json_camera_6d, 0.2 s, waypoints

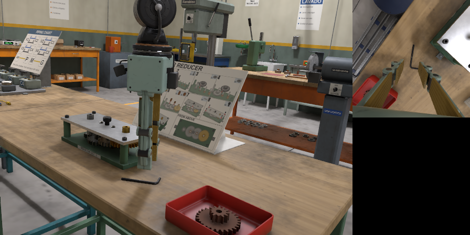R -69 91 775, -6 97 24, 16 -23 96, 48. Base. Camera 356, 7 -97 -24
{"arm": {"position": [-0.069, 0.091, 0.775], "rotation": [-0.985, -0.098, 0.143, 0.162, -0.232, 0.959], "gripper": 0.048}, "base": [0.000, 0.000, 0.000]}

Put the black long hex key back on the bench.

{"arm": {"position": [-0.067, 0.052, 0.765], "rotation": [-0.984, -0.105, 0.141, 0.162, -0.229, 0.960], "gripper": 0.060}, "base": [0.000, 0.000, 0.000]}
